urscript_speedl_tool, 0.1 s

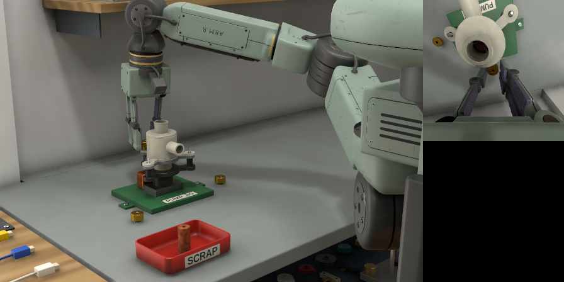R -136 336 1233, -7 99 9, -91 -2 -42, 25. Camera 444, 0 27 96, 100 1 0

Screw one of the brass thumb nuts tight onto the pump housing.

speedl(in_tool([0.003, -0.020, -0.004, 0.00, 0.00, 0.00]), a=5)
rq_move(203)
